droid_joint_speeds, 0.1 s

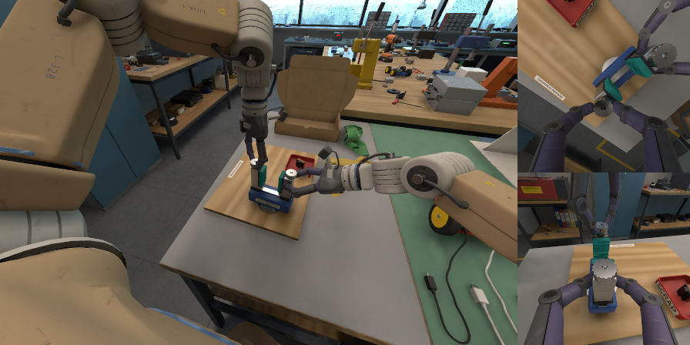R joints 86 -9 -88 47 -37 29 152, 459 193 130, -7 87 -50, 100 8 0, 23, tips 0 -20 145, 0 19 146. L joints 135 25 -135 90 -67 38 -154, 440 296 168, 0 0 -100, -51 -86 0, 24, tips 0 20 146, 0 -21 146. Torso joints 443. Base. Head 34 41. Camera 97 50 500, 62 42 -66, 57 -82 0

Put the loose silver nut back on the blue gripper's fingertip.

[0.00, 0.00, 0.00, 0.00, 0.00, 0.00, 0.00, 0.94, 0.000, 0.000, 0.000, 0.000, 0.000, 0.000, 0.00, 0.00, 0.00, 0.00, 0.00, 0.00, 0.00, 0.82, 0.000, 0.041, 0.011, 0.000, -0.050, 0.010, 0.000, 0.000, 0.000, 0.00, 0.00, 0.00]
